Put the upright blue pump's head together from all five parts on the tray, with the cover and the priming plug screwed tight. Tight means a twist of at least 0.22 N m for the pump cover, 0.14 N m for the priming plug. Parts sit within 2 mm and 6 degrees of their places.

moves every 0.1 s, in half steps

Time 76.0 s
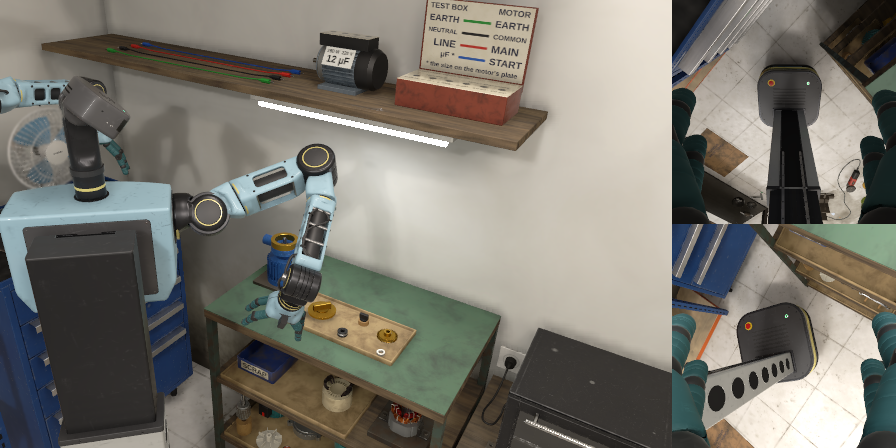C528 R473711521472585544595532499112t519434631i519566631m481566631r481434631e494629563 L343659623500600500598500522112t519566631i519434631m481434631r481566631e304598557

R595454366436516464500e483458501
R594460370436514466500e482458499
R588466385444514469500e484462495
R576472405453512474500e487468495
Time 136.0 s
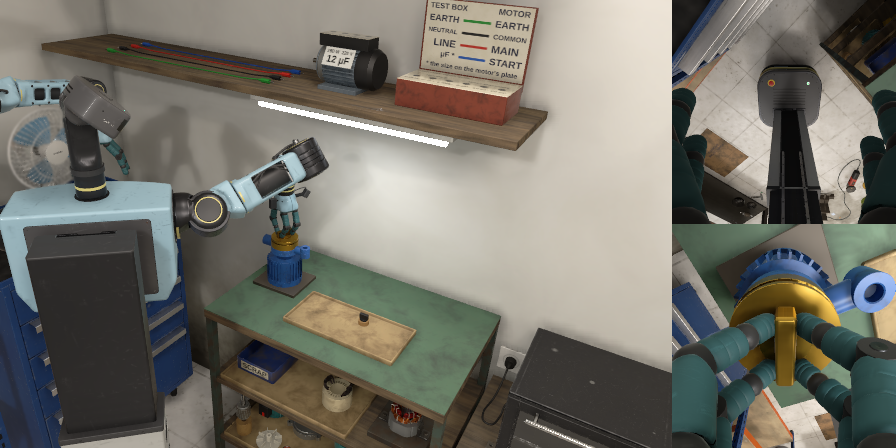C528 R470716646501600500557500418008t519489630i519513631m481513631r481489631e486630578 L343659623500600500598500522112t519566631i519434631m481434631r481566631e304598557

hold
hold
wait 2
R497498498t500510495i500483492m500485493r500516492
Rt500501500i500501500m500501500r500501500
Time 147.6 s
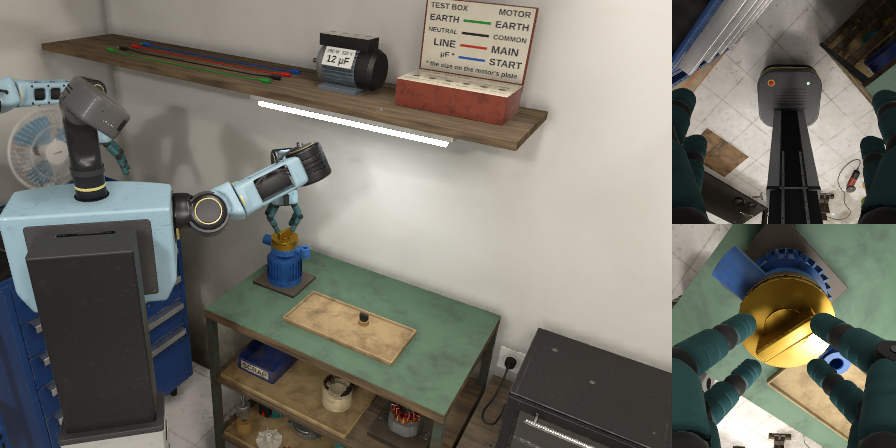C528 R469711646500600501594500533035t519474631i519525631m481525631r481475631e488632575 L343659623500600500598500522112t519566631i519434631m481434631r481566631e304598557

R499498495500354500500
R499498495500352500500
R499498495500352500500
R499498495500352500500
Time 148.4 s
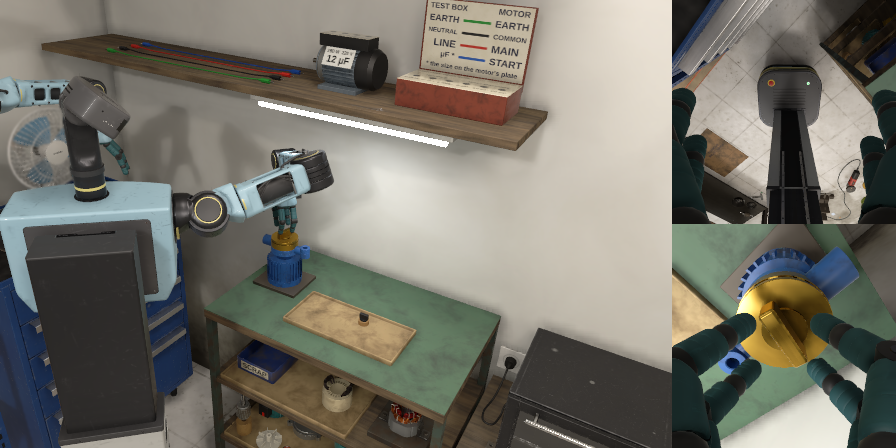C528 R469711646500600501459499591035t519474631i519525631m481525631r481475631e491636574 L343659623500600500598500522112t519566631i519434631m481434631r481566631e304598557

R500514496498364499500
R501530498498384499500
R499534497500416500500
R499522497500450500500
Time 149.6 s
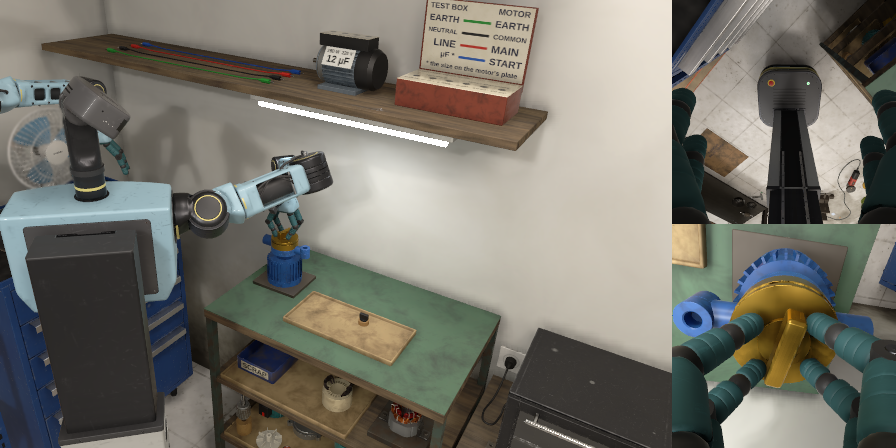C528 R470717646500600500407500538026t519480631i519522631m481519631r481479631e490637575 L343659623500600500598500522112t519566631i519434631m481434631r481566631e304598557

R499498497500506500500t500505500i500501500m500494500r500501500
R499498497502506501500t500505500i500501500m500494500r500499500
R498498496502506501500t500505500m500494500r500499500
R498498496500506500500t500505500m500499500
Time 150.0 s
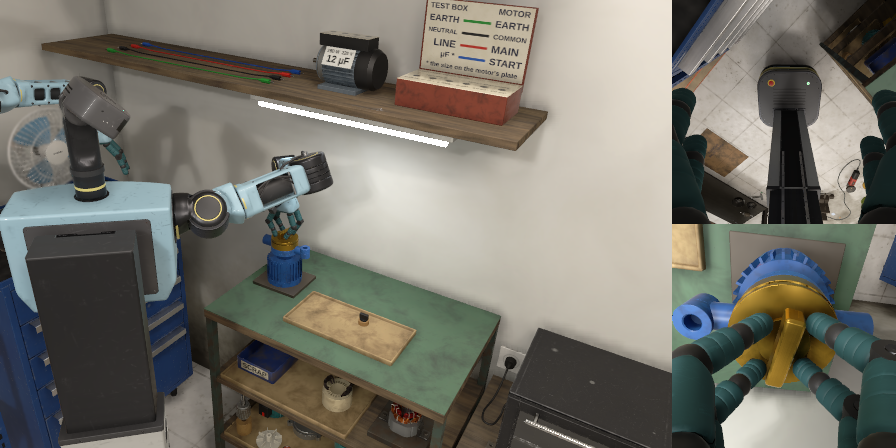C528 R470717646500600501409500541020t519486631i519522631m481514632r481479631e490637575 L343659623500600500598500522112t519566631i519434631m481434631r481566631e304598557

R499498497500506500500t500505500
R500498496500510500500t500505500
R499498497500530500500t500501500i500499500m500497499r500502500
R498498496500554500500t500506497i500489497m500487495r500511497
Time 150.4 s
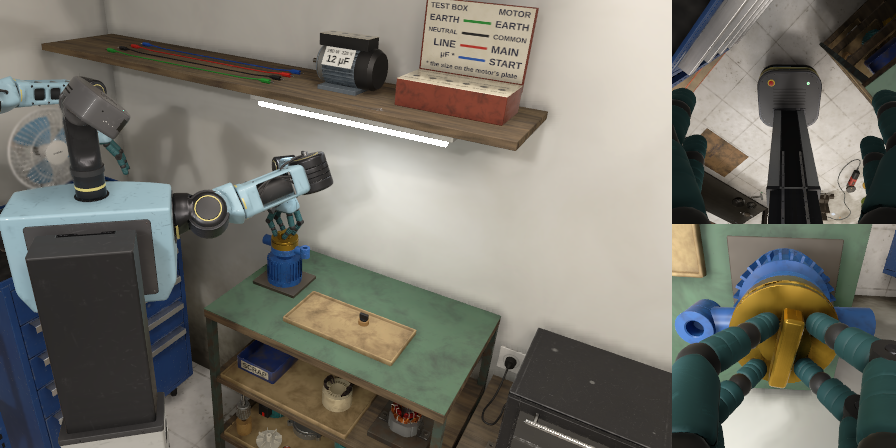C528 R470717646500600500413500550016t519489632i519522631m481515632r481480631e490637575 L343659623500600500598500522112t519566631i519434631m481434631r481566631e304598557

R497498498500588500500t500509495i500484495m500481492r500516494
R497498498500614500500
R495496497500632500500t499512494i500487494m500479490r500514494
R498496496500640500500t499513494i500485494m500476489r500516493
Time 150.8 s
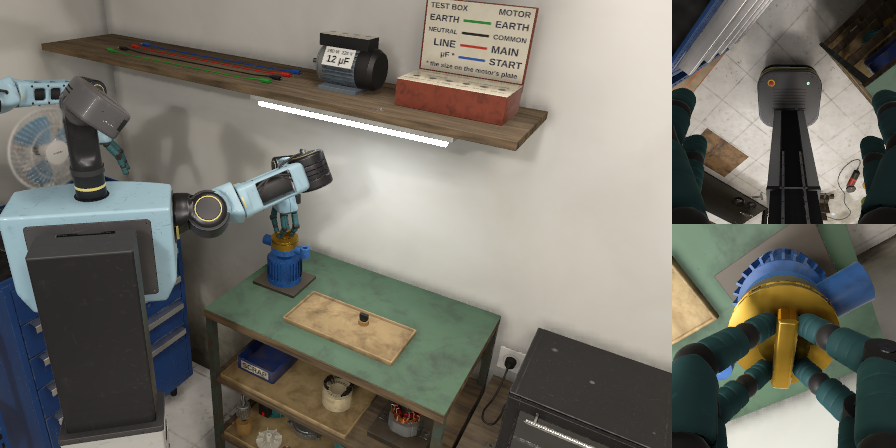C528 R469717646500600500459500591010t519489631i519515629m481514632r481485630e490636576 L343659623500600500598500522112t519566631i519434631m481434631r481566631e304598557

R498496496500642500500t499515492i500482492m500473486r500519491
R498496496500644500500t499517491i500480490m500470483r500522489
R497496498500644500500t499519490i500477488m500468481r500524487
R497496498500644500500t499520489i500476487m500466480r500526486e494492506
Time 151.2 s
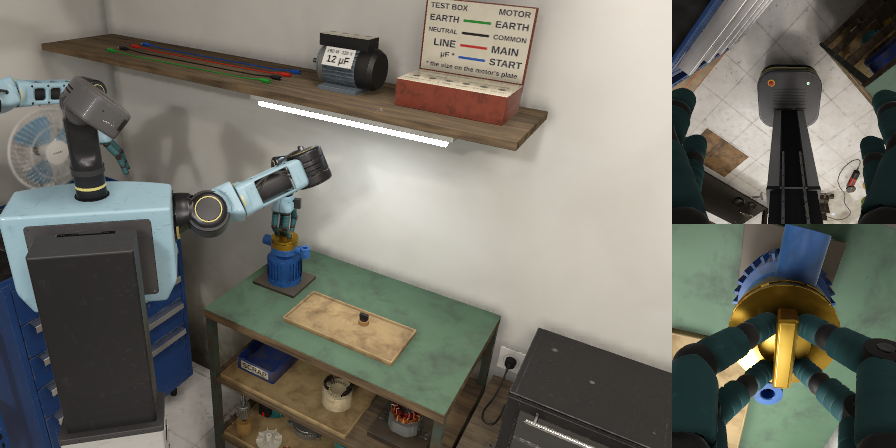C528 R469717646500600500538500592009t519489631i519514629m481514632r481486630e489634576 L343659623500600500598500522112t519566631i519434631m481434631r481566631e304598557

R497496498502644501500
R497496498502644501500
R497496498502644501500
R497496498502644501500
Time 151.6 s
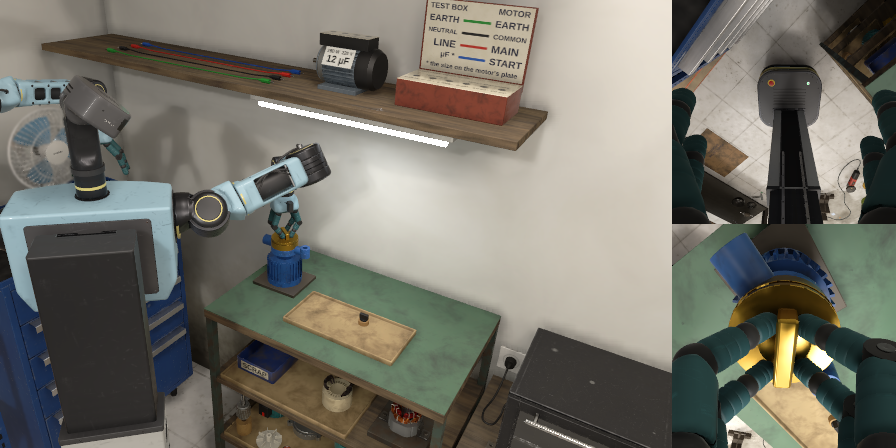C528 R470717646500600500593500536009t519490630i519514629m481514632r481486629e488633577 L343659623500600500598500522112t519566631i519434631m481434631r481566631e304598557

R497496498502644501500
R497496498503644499500
R497496498503642499500
R498496496502640501500
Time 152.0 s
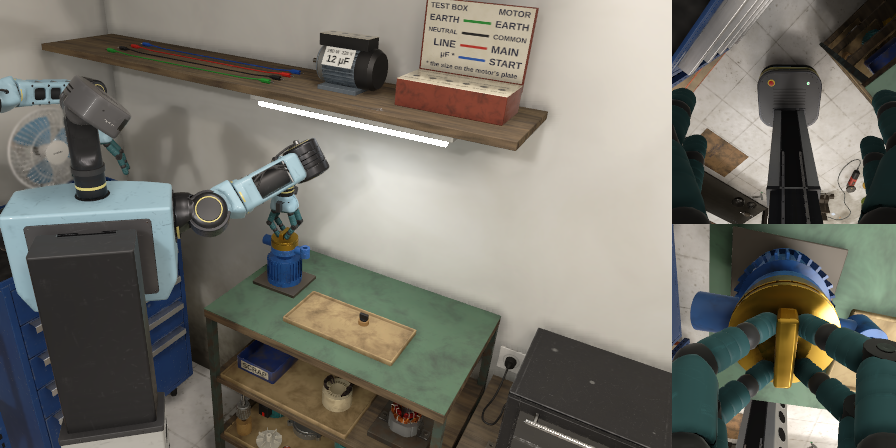C528 R470717646501600500591499457009t519490630i519514629m481514632r481486629e486630578 L343659623500600500598500522112t519566631i519434631m481434631r481566631e304598557

R499496497502622501500
R497496498502600501500
R497496498501564498500
R497496498501534498500
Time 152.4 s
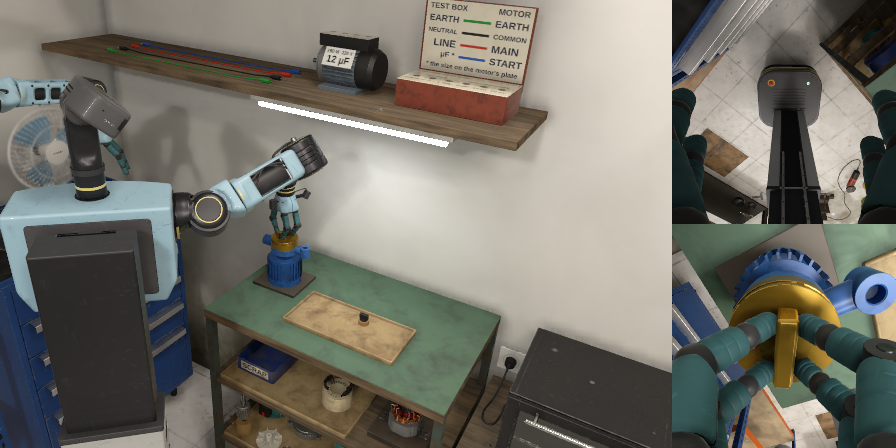C528 R470717646500600500557500418009t519490630i519514629m481514632r481486629e485628579 L343659623500600500598500522112t519566631i519434631m481434631r481566631e304598557

hold
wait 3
Rt500510495i500487494m500482492r500513494
R497494498t500501500i500501500m500501500r500501500
Rt500498500i500502500m500502500r500498500
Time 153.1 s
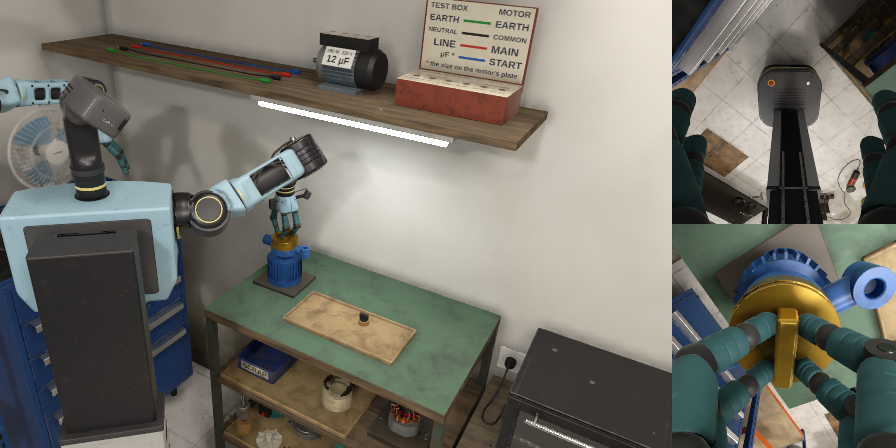C528 R470717646500600500554500416010t519490630i519515629m481514632r481486629e485628579 L343659623500600500598500522112t519566631i519434631m481434631r481566631e304598557

Rt500495500i500504500m500505500r500495500
Rt500489500i500508500m500510499r500490500
Ri500509500m500507499r500493501
Rt499493500i500505501
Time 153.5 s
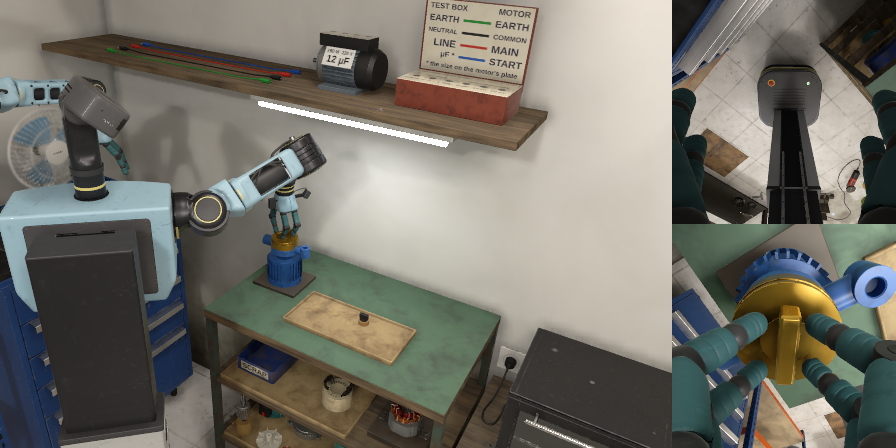C528 R469716646501600500554500416027t519480631i519523630m481522631r481479630e485628579 L342659623500600500598500522112t519566631i519434631m481434631r481566631e304598557

Ri500499501r500499501
R499492497
R498482496
R498472496500486500500
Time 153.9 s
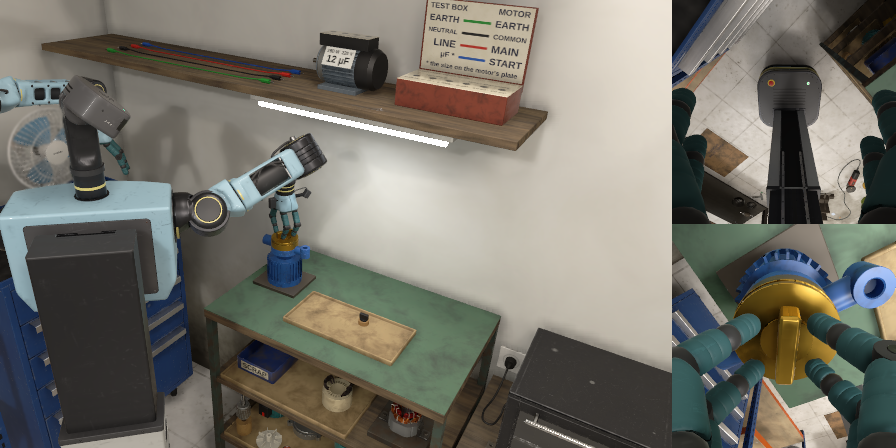C528 R470716646501600500554500416030t518477631i519523631m481523631r481478631e485628578 L343659623500600500598500522112t519566631i519434631m481434631r481566631e304598557

R498468496500462500500
R498474496500428500500
R498482496500394500500
R498492496500370500500
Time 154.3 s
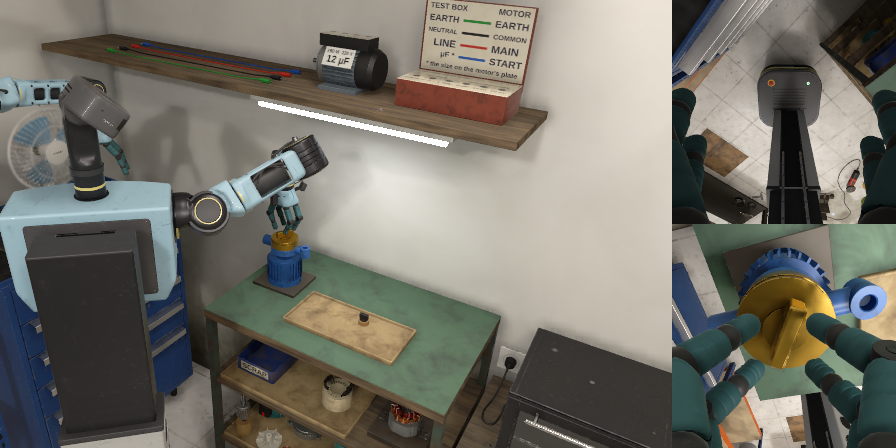C528 R469712646500600500579500438029t518477631i519522631m481523631r481478631e486628577 L343659623500600500598500522112t519566631i519434631m481434631r481566631e304598557

R498496496500358500500
R496498495500354500500
R496498495500352500500
R496498495500350500500m500499500
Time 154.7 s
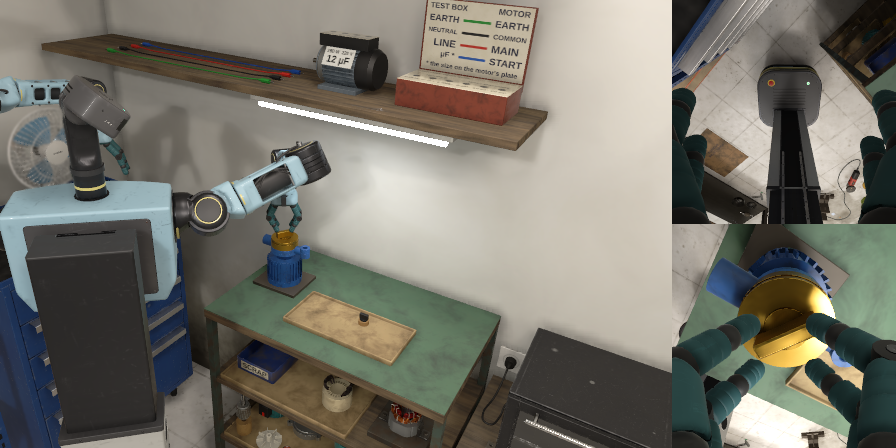C528 R469711646500600501599500514029t518477631i519522631m481523631r481478631e488631576 L343659623500600500598500522112t519566631i519434631m481434631r481566631e304598557

R499498495500350500500
R499498495500350500500
R499498495500352500500
R499498495500352500500
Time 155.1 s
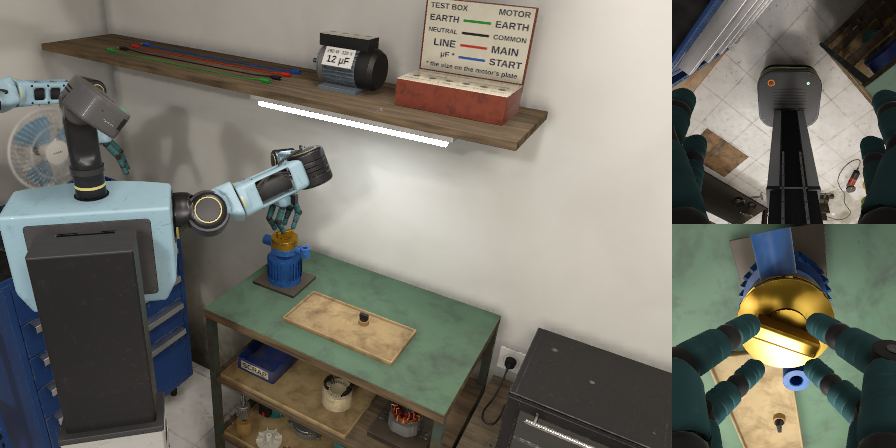C528 R469711646500600501555499583029t518477631i519522631m481523631r481478631e490634575 L343659623500600500598500522112t519566631i519434631m481434631r481566631e304598557

R499498495500352500500
R500498496500350500500
R500498496501350498500
R500498496501350498500
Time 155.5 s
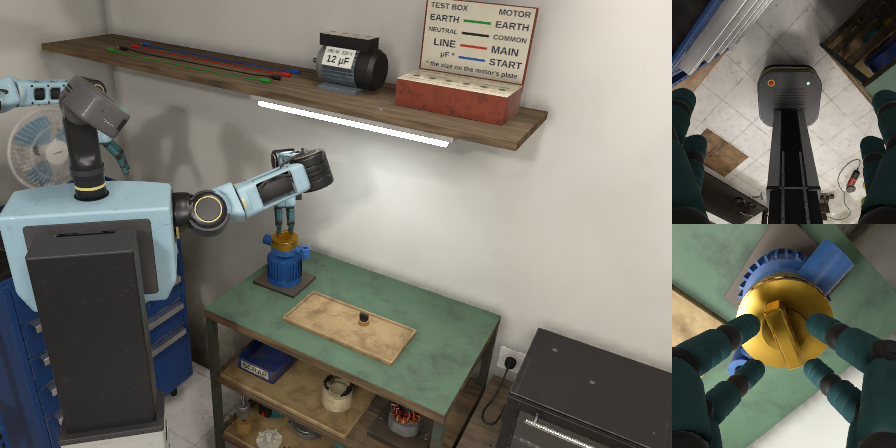C528 R469711646500600501474499597029t518477631i519522631m481522631r481478631e490636574 L343659623500600500598500522112t519566631i519434631m481434631r481566631e304598557

R500498496500352500500
R502498497498352499500
R501498498498352499500
R499498497499350497500
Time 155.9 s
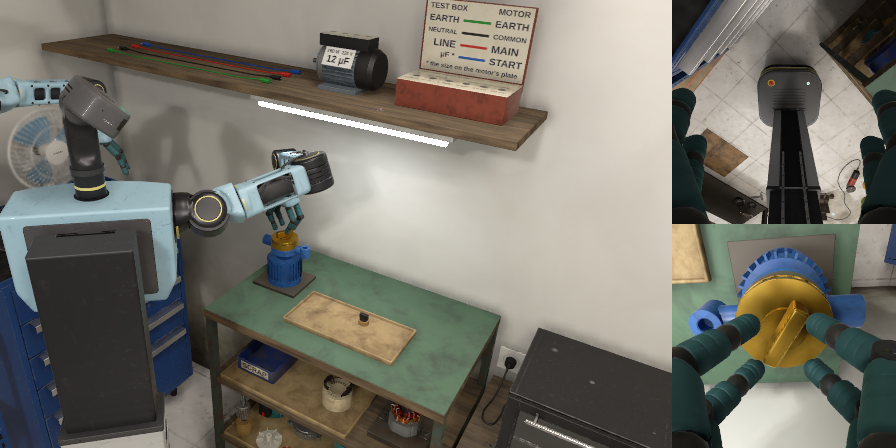C528 R470711646500600500411500546029t518477631i519522631m481522631r481478631e491637574 L343659623500600500598500522112t519566631i519434631m481434631r481566631e304598557

R499498497500350500500
R499498497500350500500
R500498500500352500500
R500498500500352500500
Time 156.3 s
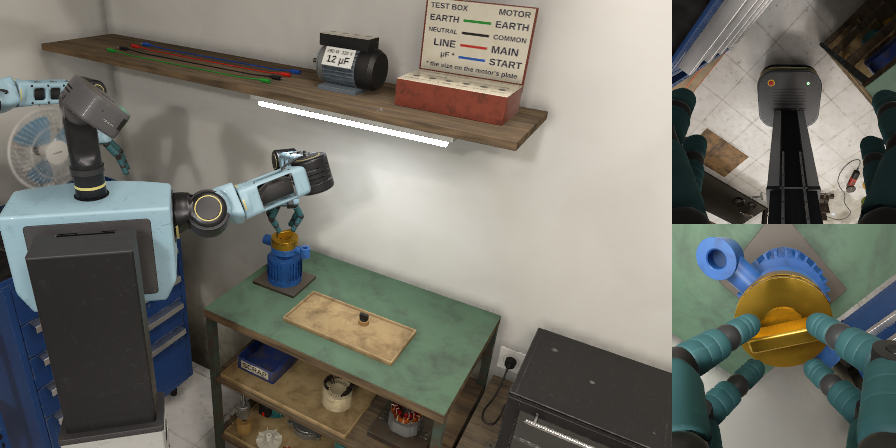C528 R470711646500600500407500464029t518477631i519522631m481522631r481478631e491637574 L343659623500600500598500522112t519566631i519434631m481434631r481566631e304598557

R498498499501352498500
R498498499501350498500
R497502498500350500500
R498512496500362500500
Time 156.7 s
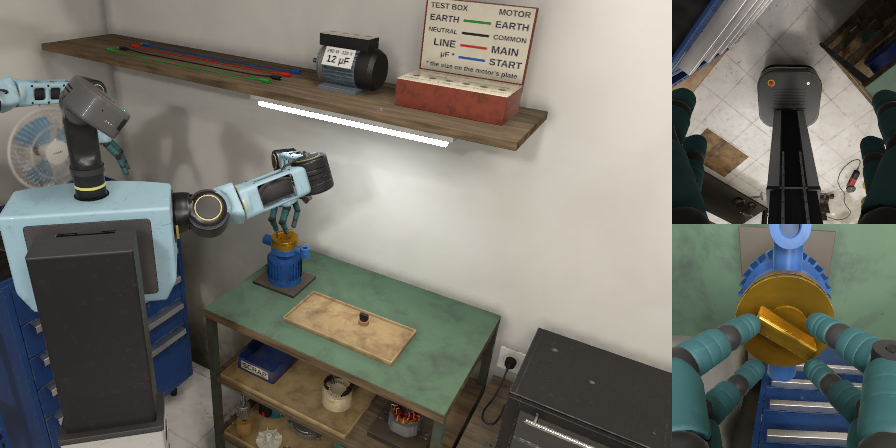C528 R470712646500600500465500406029t518477631i519522631m481522631r481478631e491638574 L343659623500600500598500522112t519566631i519434631m481434631r481566631e304598557

R499528497500382500500
R499532497500416500500
R499526497501450498500
Rm500501500
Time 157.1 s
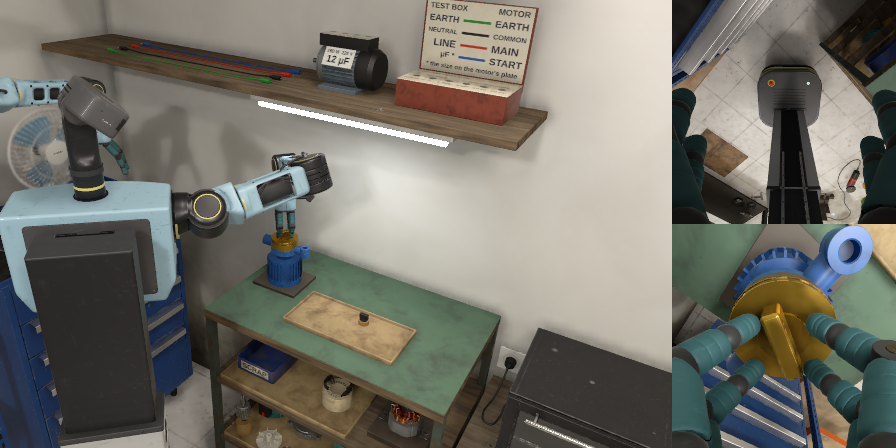C528 R470716646500600500518500402029t518477631i519522631m481522631r481478631e490638576 L342659623500600500598500522112t519566631i519434631m481434631r481566631e304598557

R498504499m500501500
hold
hold
R498498496500502500500t500504500i500496500m500496500r500504500
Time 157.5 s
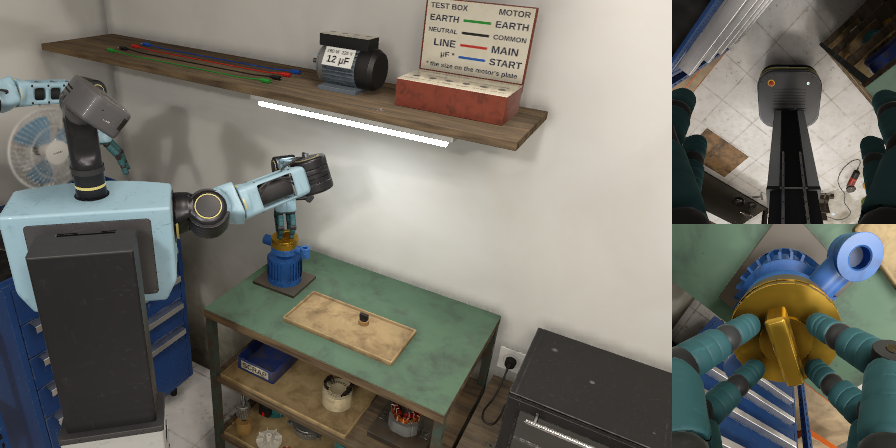C528 R470717646501600500522500402029t518477631i519522631m481523631r481478631e490639575 L343659623500600500598500522112t519566631i519434631m481434631r481566631e304598557

R499498497500508500500
R499498497500532500500i500496500m500496500r500504500
R499498497500560500500t500504500i500496500m500501500r500504500
R499498497500596500500t500499500i500496500r500504500
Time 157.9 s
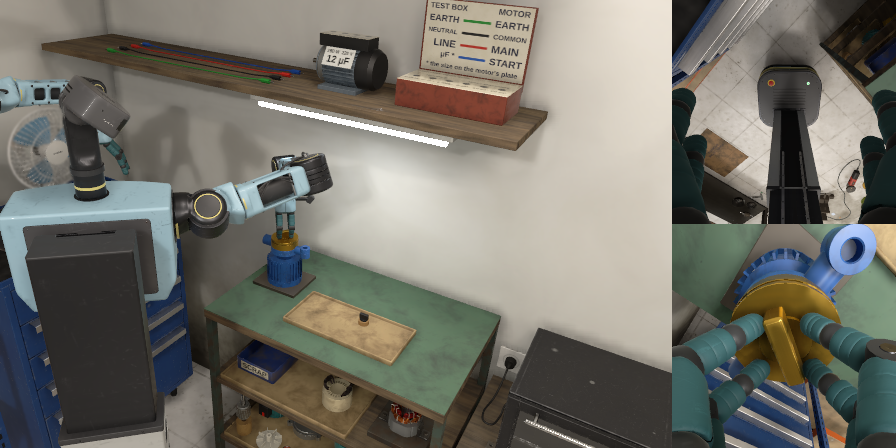C528 R470717646501600500508500400021t518481631i519518631m481522631r481482631e490638576 L343659623500600500598500522112t519566631i519434631m481434631r481566631e304598557

R499498495500624500500i500496500r500504500e499502502
R499498495502644501500i500496500r500504500
R499498495502652501500i500496500r500504500
R499498495500656500500t500499500i500496500r500504500
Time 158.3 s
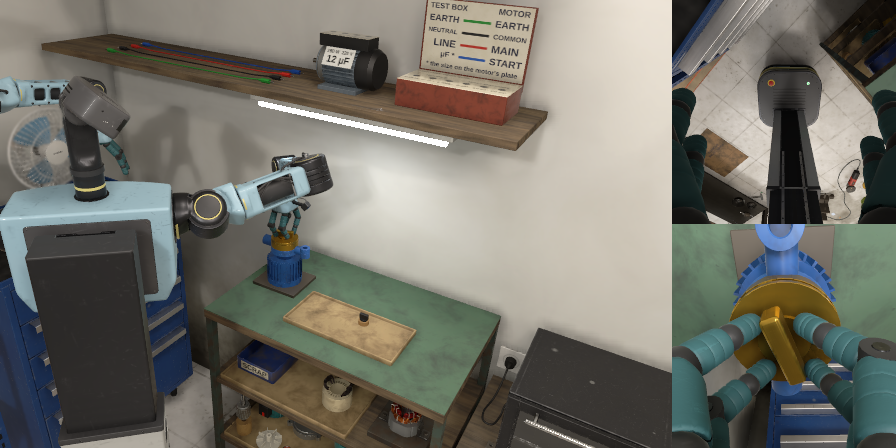C528 R470717646500600500438500421019t518478631i519514631m481523631r481487631e490639575 L343659623500600500598500522112t519566631i519434631m481434631r481566631e304598557

R499500495500656500500i500501500r500504500
R499500495500656500500t500505499i500494498m500493498r500506498
R497500493500656500500t500509497i500487494m500486495r500512494
R497500493500656500500t500506499i500492497m500491498r500508497
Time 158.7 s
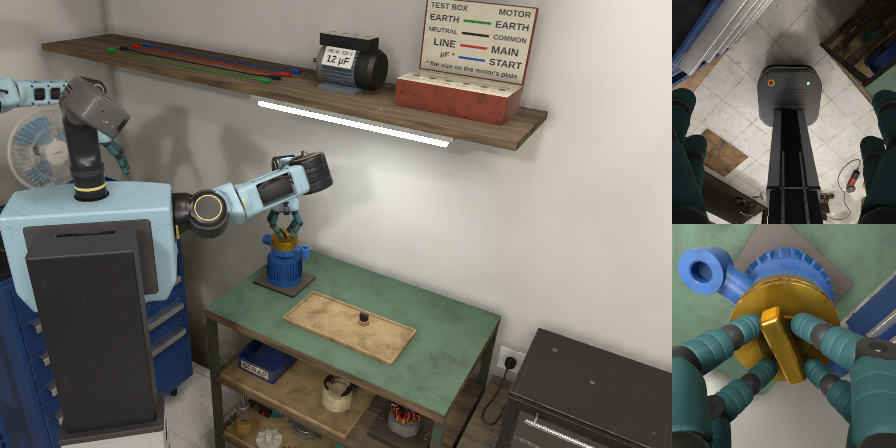C528 R470717646500600500400500497013t518480630i519509630m481521630r481489631e490637575 L343659623500600500598500522112t519566631i519434631m481434631r481566631e304598557

R496500495502658501500t500505499i500494498m500491498r500508497
R496498495502658501500t500505499i500494498m500492498
R496498495502654501500t500507498i500493497m500491497r500507497
R496498495500634500500i500491497m500490497r500508497
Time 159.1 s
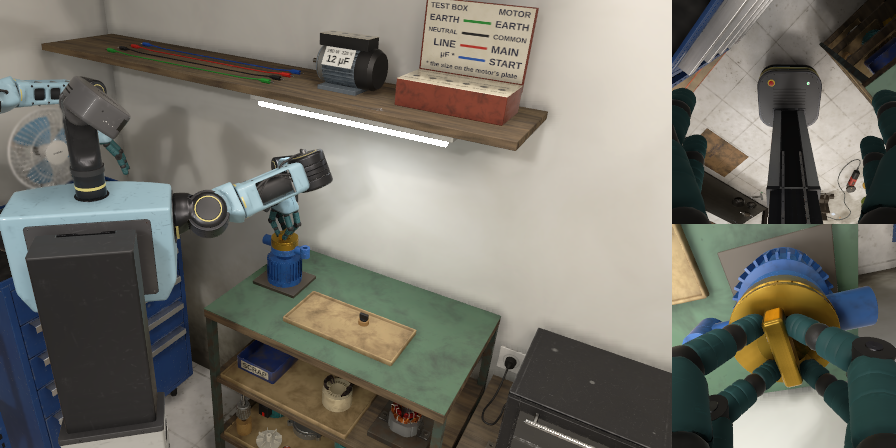C528 R470717646500600501434500575011t518481630i519508629m481519630r481491630e490636575 L343659623500600500598500522112t519566631i519434631m481434631r481566631e304598557

R498498496500610500500t500508497i500490495m500488496r500510495
R498498496500584500500t500508497i500489494m500487495r500511495
R498498496502564501500t500509497i500487494m500486495r500512495
R498498496502552501500t500509497i500486493m500485494r500513494
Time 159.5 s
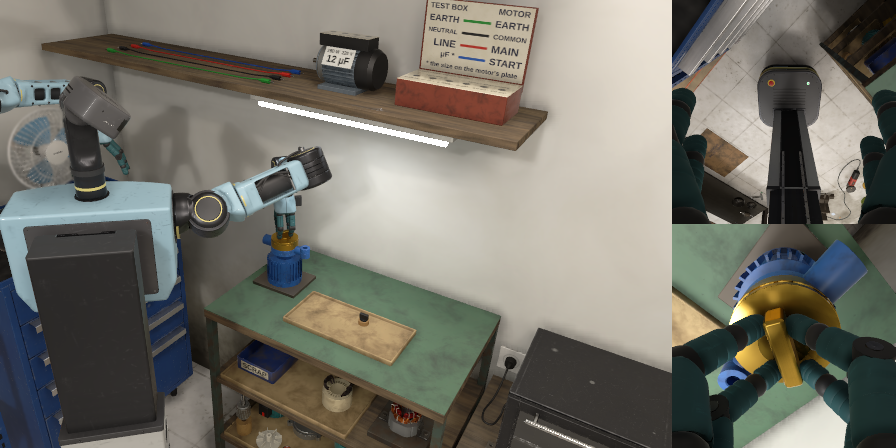C528 R470717646500600500483500599010t518482630i519508629m481518630r481492629e489635576 L343659623500600500598500522112t519566631i519434631m481434631r481566631e304598557

R498498496500546500500t500510497i500485493m500483494r500514493
R498498496500544500500t500511496i500484492m500482493r500514492
R496498495500542500500t500512496i500483491m500481492r500515492
R496496495500542500500t500513495i500482490m500479491r500516491
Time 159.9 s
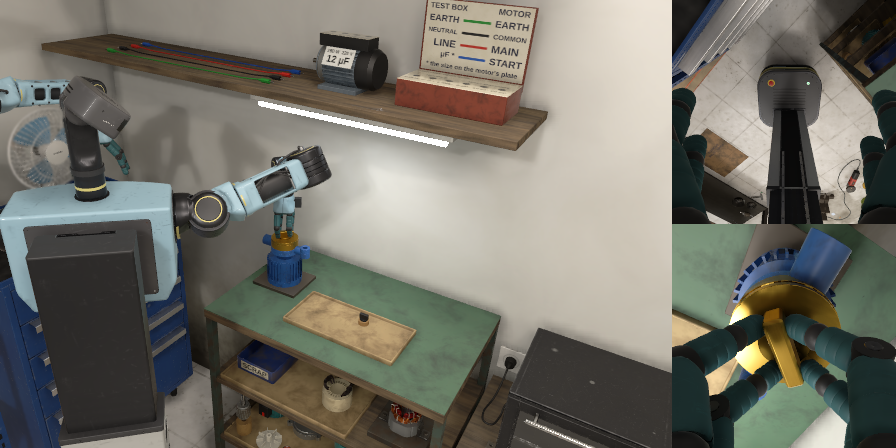C528 R469717646500600500508500600009t518482630i519508629m481519630r481493629e489634576 L343659623500600500598500522112t519566631i519434631m481434631r481566631e304598557

R498498496500542500500
R498498496500536500500t501515494i500480489m500476490r500518490
R498496496500528500500
R496496495500520500500t501516493i500479487m500474488r500520488
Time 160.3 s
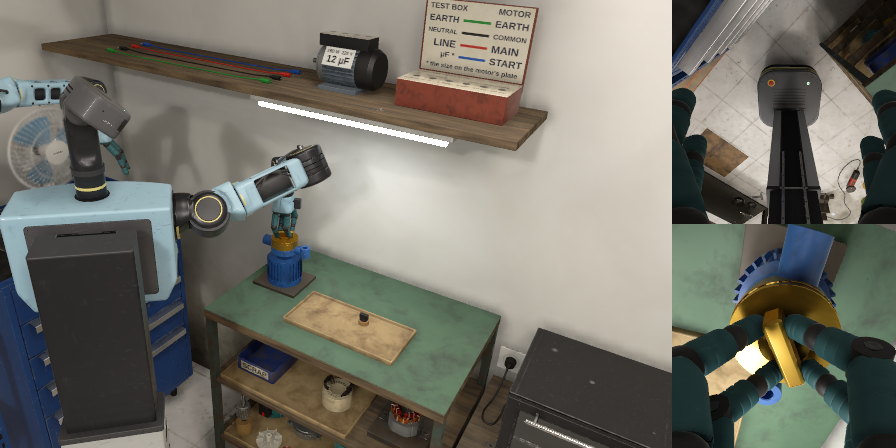C528 R469717646500600500528500596009t518482630i519507629m481519630r481493629e488633576 L343659623500600500598500522112t519566631i519434631m481434631r481566631e304598557

R498498496500494500500t501517493i500478487m500473487r500521488
Rt500518492i500477486m500472486r500522487
Ri500476485m500471486r500523486
hold
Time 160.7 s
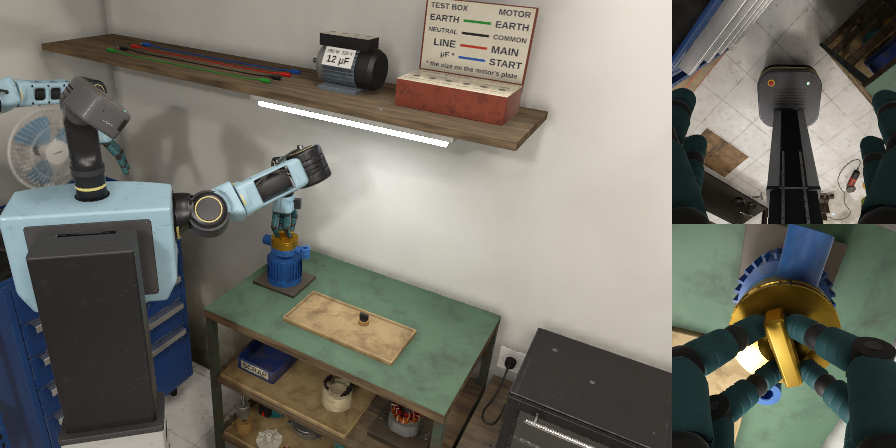C528 R469717646500600500526500597009t518483629i519508629m481518630r481493629e488633577 L343659623500600500598500522112t519566631i519434631m481434631r481566631e304598557

hold
R498496496t500510497i500485493m500484494r500514493
R498494496t500501500i500499500m500499500r500501500
R498492496t500498500i500502500m500502500r500498500
R499486495t500497500i500503500m500504500r500497500
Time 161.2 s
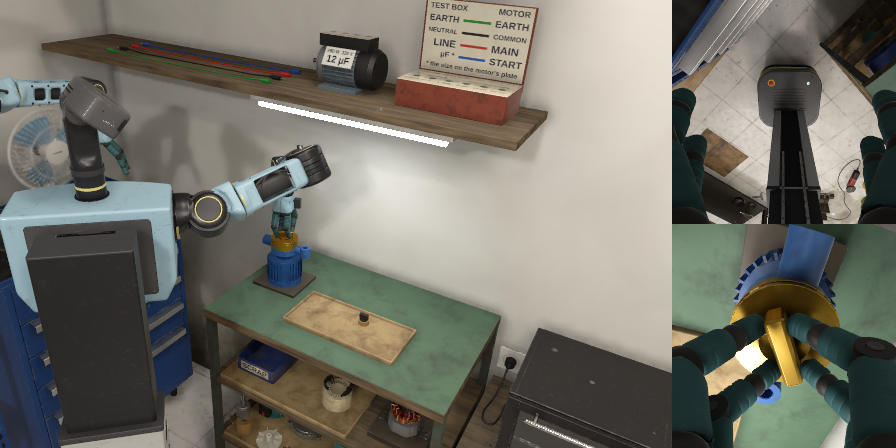C528 R469717646500600500525500597013t518481630i519510630m481520630r481490630e488633576 L343659623500600500598500522112t519566631i519434631m481434631r481566631e304598557

R503470490
R516456481501500498500
R543458460500502496500t500502500m500499500
R568472438499504495500i500503500r500497500
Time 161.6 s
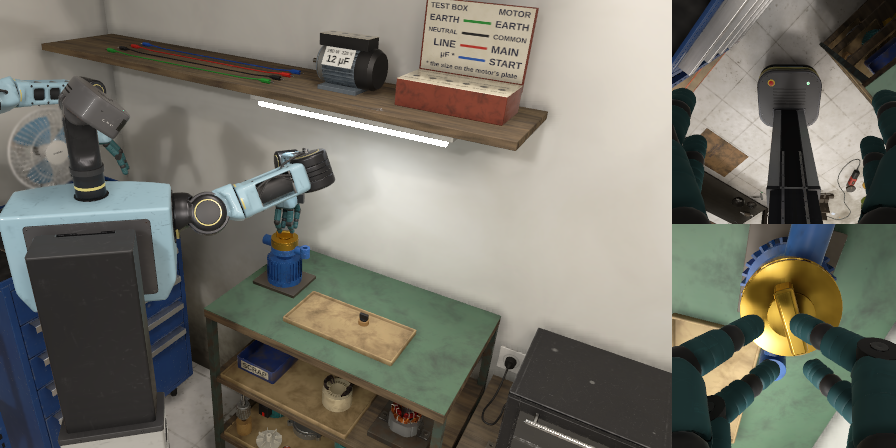C528 R474711642501600501526499597015t518480630i519512630m481522630r481489630e491634572 L342659623500600500598500522112t519566631i519434631m481434631r481566631e304598557

R570488435497504493500t500500501i500508500r500491500e546574427
R553498443t500498501i500509501m500500501r500491501e526526445
R543500451497502493500i500507501r500493501e505464468
R542498453495504492500t500498500m500501500r500496501e497436470
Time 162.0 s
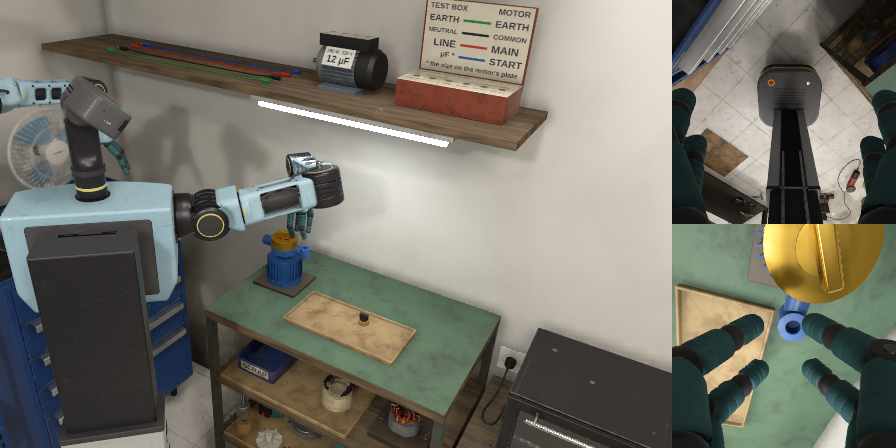C528 R483710634504600500527499596025t518479631i519520631m481521631r481480631e497640561 L343659623500600500598500522112t519566631i519434631m481434631r481566631e304598557

R550500448495506492500m500501500
R568504434496508491500
R590510416496510488500i500501500r500499500
R604522404494512483500
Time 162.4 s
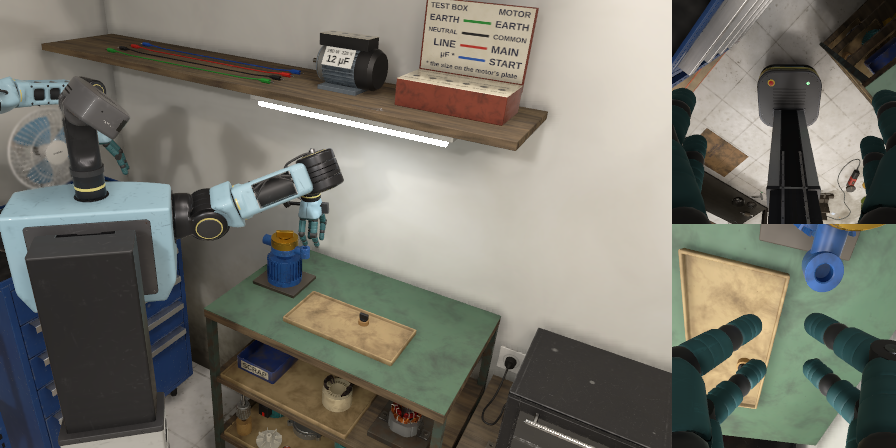C528 R495712623509600497531500595027t518478631i519521631m481522631r481479631e496628555 L342659623500600500598500522112t519566631i519434631m481434631r481566631e304598557

R608534402492514481500
R604548404492516479500
R600558408492516479500
R597570412491514480500
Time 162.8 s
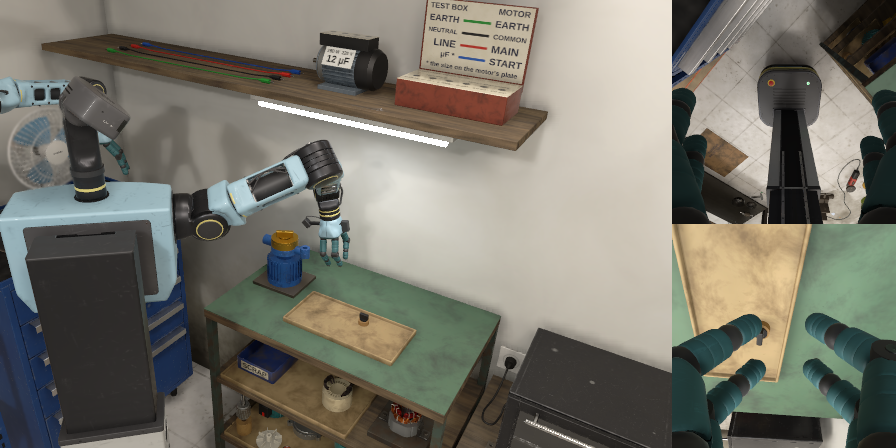C528 R512720608519598492539500592028t518478631i519522631m481522631r481478631e494622550 L343659623500600500598500522112t519566631i519434631m481434631r481566631e304598557

R596576413491514480500
R594580414491512483500
R590580416493510484500
R579580426494506487500
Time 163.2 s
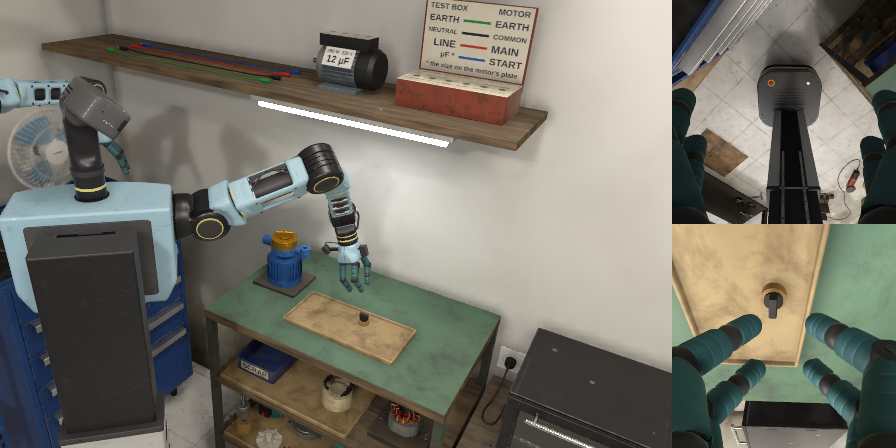C528 R528733595527595486546500589028t518478631i519522631m481522631r481478631e495625551 L343659623500600500598500522112t519566631i519434631m481434631r481566631e304598557

R565578439496506491500
R542570458497504493500
R522560476
R509538489
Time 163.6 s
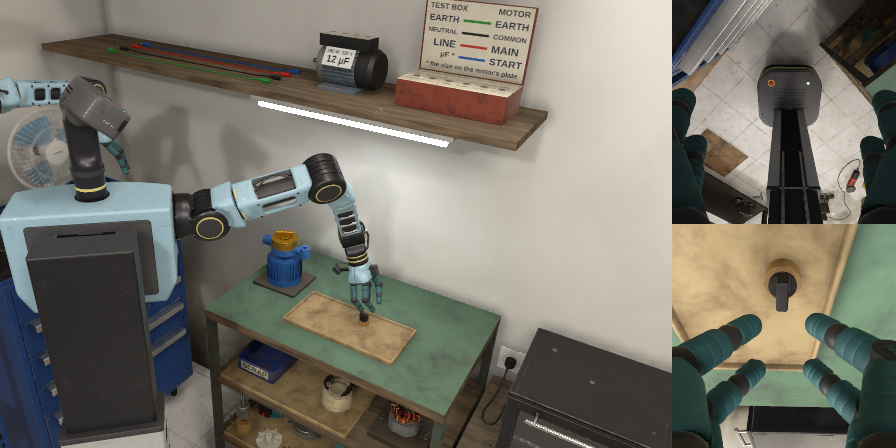C528 R535744588529594484548500588028t518478631i519522631m481522631r481478631e497632554 L343659623500600500598500522112t519566631i519434631m481434631r481566631e304598557

R501520494499500497500
hold
hold
hold
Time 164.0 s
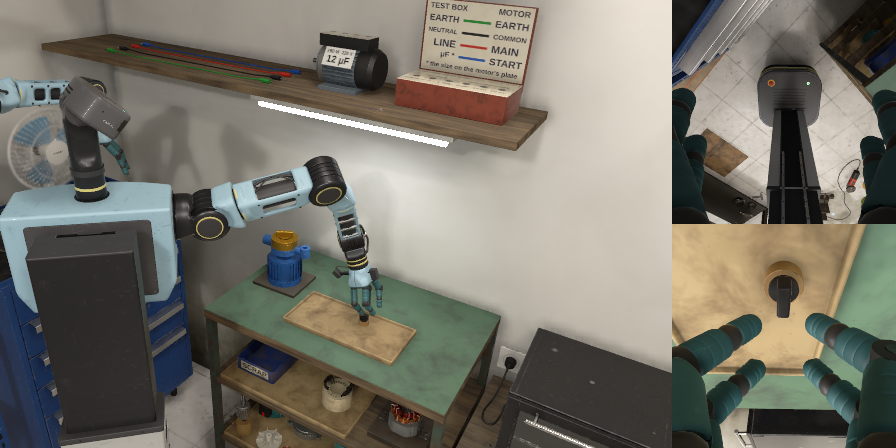C528 R535746588530594483548500588028t518478631i519522631m481522631r481478631e497634554 L343659623500600500598500522112t519566631i519434631m481434631r481566631e304598557

Ri500499500m500499500r500501500
R498504499500508500500t500501500i500497499m500497499r500503499
R497512498500514500500t500507498i500488496m500488496r500512496
R497520498500514500500t500502499i500497499m500497499r500503499
R498526496501510498500t500507498i500489497m500489497r500511497
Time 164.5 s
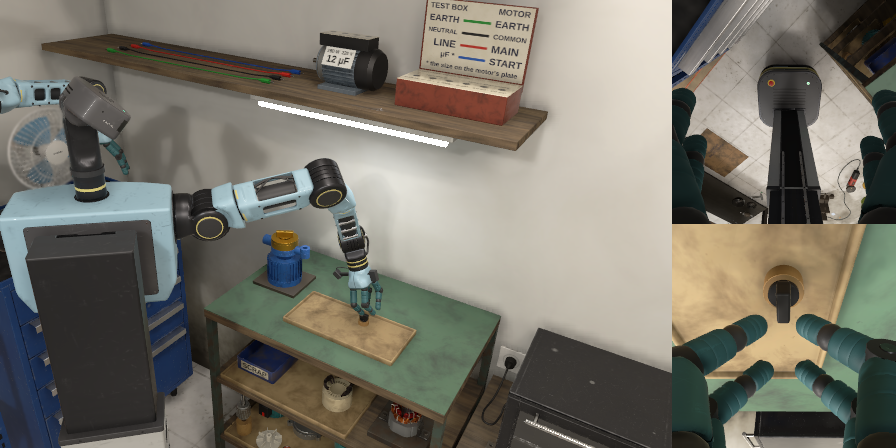C528 R535747588529594482553501585017t518482629i519515629m481515629r481485629e498636555 L343659623500600500598500522112t519566631i519434631m481434631r481566631e304598557

R499524497t500499501i500501501m500501501r500499501
R498520496t500504499i500493498m500493498r500507498
R497512498t500497502i500507503m500507503r500493503
hold
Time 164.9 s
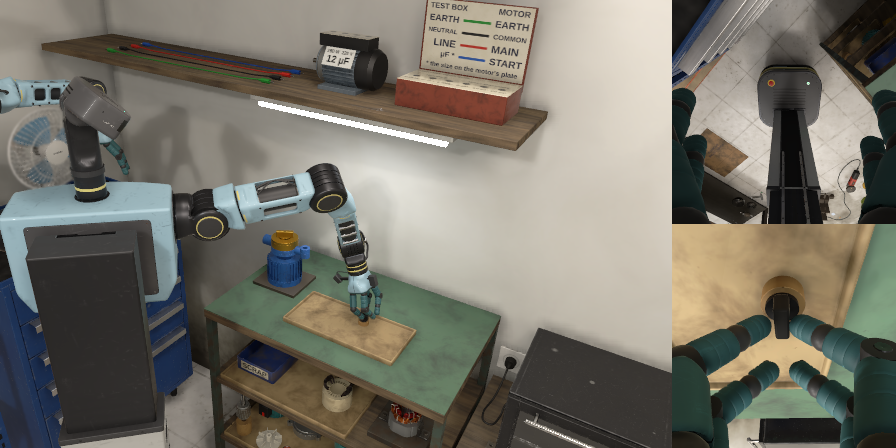C528 R535751588529594481555500584012t518484630i519512629m481512629r481488629e498639556 L343659623500600500598500522112t519566631i519434631m481434631r481566631e304598557

hold
hold
R499500497t500505500i500495500m500495500r500505500
Ri500495500
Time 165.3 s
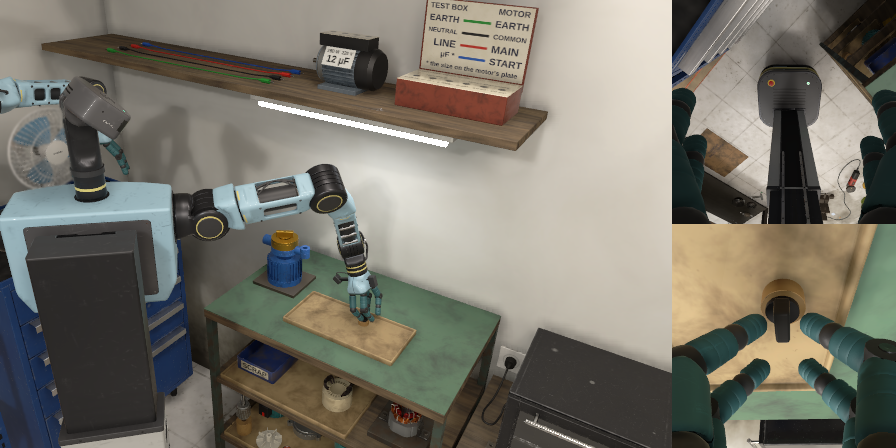C528 R535752588529594481555500584021t518481631i519518631m481518631r481482631e498639556 L343659623500600500598500522112t519566631i519434631m481434631r481566631e304598557

Rt500505500i500495500
Rt500505500i500495500m500495500r500505500
Rt500505500i500495500m500495500r500505500
Rt500505500i500495500m500495500r500505500
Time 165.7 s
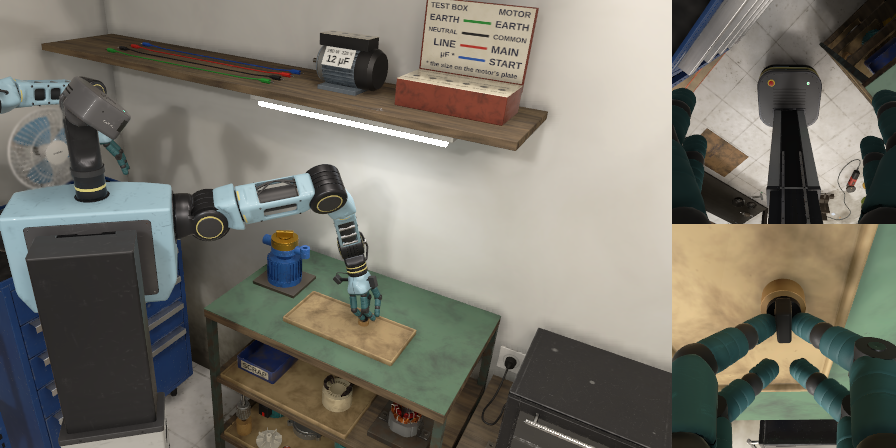C528 R535752588529594481555500584008t518488631i519512631m481512631r481488631e498639556 L343659623500600500598500522112t519566631i519434631m481434631r481566631e304598557

Rt501500500i500500499m500495500r500505500
Ri500500499m500495500r500505500
Rt500505498i500492497m500496498r500504498
Rt500512496i500484494m500488494r500511494
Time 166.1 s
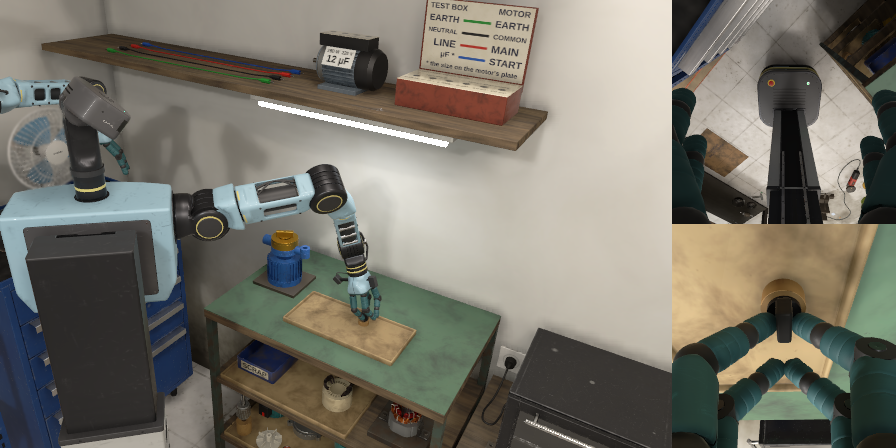C528 R535752588529594481555500584006t519489631i519511631m481507631r481494631e498639556 L343659623500600500598500522112t519566631i519434631m481434631r481566631e304598557

Rt500516493i500477489m500481489r500519489
Rt500517492i500476488m500481488r500519488
Rr500519489
hold
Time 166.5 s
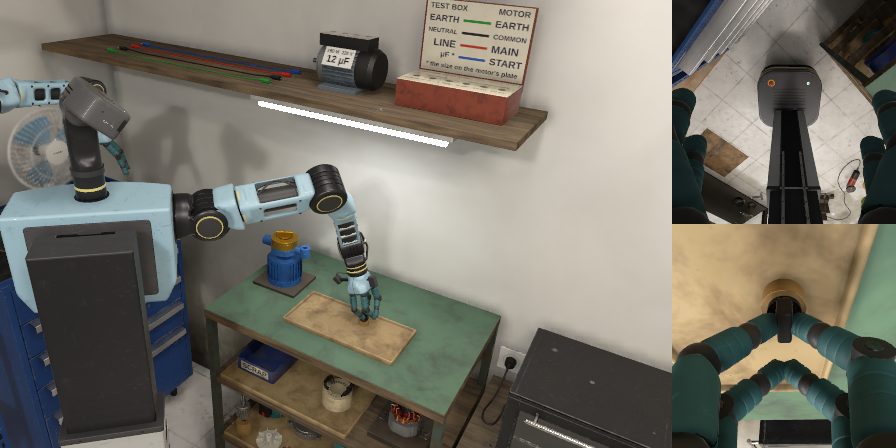C528 R535752588529594481555500584004t519490631i519511631m481505630r481495630e498639556 L343659623500600500598500522112t519566631i519434631m481434631r481566631e304598557

hold
R498486499
R498472499
R493450503500498500500
